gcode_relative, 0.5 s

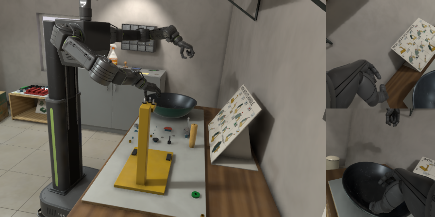R 415 107 134, -4 46 -89, 80 54 25, 48, tips 13 9 104, 18 69 106, 3 70 105, -10 71 102, -23 72 92. L 572 300 345, 26 -3 -97, -96 8 -26, 7, tips 14 -26 90, 15 -54 92, 5 -37 62, -8 -34 55, -18 -32 50. Base. Camera 834 -1193 538, -24 91 -33, 96 28 8

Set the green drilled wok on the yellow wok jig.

T1 G91 G1 X-11.4 Y17.7 Z-47.6 A1.5 B-2.7 C-0.4 S48.1
T2 G91 G1 X0.1 Y0.4 Z-0.2 A0.0 B0.0 C0.0 S7.1
